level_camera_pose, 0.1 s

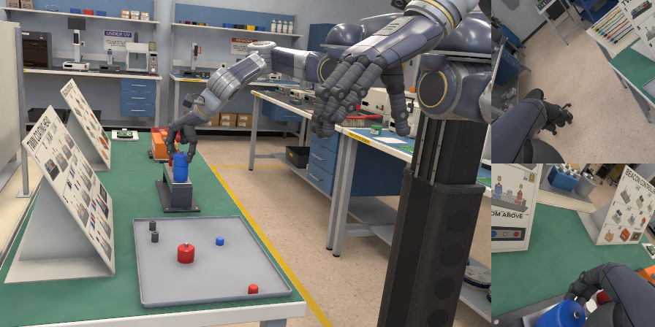R -152 311 1190, 0 100 -1, -84 0 54, 34, tips 15 21 124, 24 71 125, 6 70 126, -10 42 56, -22 42 51. L 154 87 552, 0 100 0, 96 0 27, 96, tips 15 12 123, 21 -106 124, 4 -106 125, -13 -107 122, -28 -104 102. Base. Camera 1314, 2 26 97, 100 -8 0
R462578548500600499416500554034t500500500i500500500m500500500r500500500l500500500 L538522388500600500596500527096t500500500i500500500m500500500r500500500l500500500 B500500500

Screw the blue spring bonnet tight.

R462578547500600500435500576019t503524493i498488497m500487496r500499501 L539522388
